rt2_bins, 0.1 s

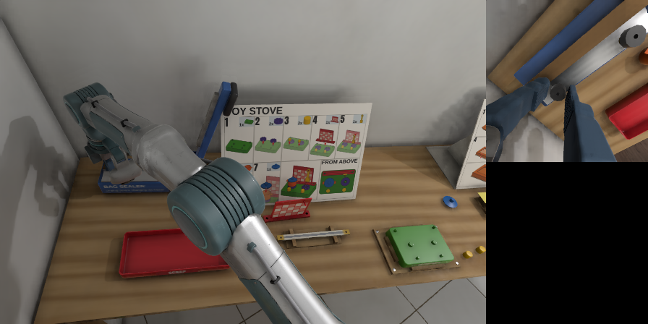R 751 82 85, 0 0 -100, -100 2 0, 31. Base. Camera 219 172 752, 43 -46 -78, -65 -76 9

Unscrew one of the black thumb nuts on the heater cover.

0 129 130 128 128 128 83 166 128 128 128
